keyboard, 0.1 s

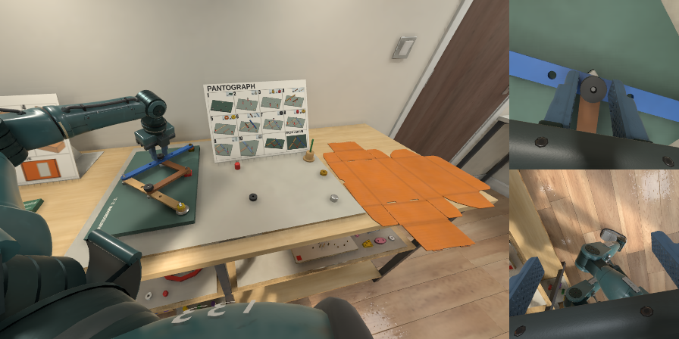R 482 315 -58, 0 100 0, 17 0 -99, 110. L -356 353 531, -30 94 19, 55 0 84, 31. Base. Camera 427, 0 63 78, 100 0 0

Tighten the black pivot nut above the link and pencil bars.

L> f1 k2 l3
